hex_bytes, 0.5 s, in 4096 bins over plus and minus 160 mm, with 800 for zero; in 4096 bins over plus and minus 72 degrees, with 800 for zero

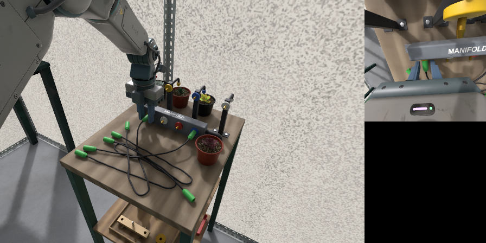R -93 439 589, 1 100 1, 89 -1 -45, 27. Camera 477, 4 61 79, 100 -6 0

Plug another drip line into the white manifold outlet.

76F7DA6DB7F77F174FBF6
